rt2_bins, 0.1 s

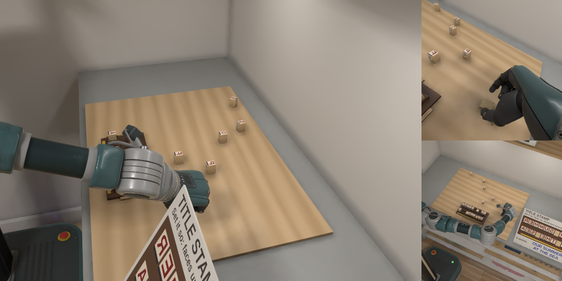R 502 -445 61, -7 35 -94, 98 18 -1, 21, tips 15 21 125, 15 72 125, 6 43 74, -10 40 66, -22 39 60. Base. Camera 390 -1030 643, 23 78 -58, 96 -27 1

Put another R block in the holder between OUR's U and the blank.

0 128 128 128 128 128 128 199 128 128 128 128 128 128 128 128 128 128 128 128 128 128 128 128 128 128
